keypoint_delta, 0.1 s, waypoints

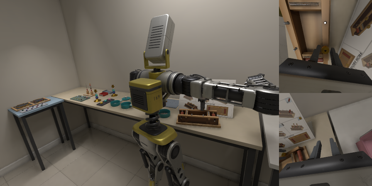R 650 373 812, 45 70 55, 78 0 -63, 29. L 434 498 1011, 0 100 0, 56 0 83, 33. Base. Camera 592, -3 31 95, 99 11 0

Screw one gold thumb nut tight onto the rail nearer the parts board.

R500500500500500500500500500 L500500500462501508538501491 B500500500
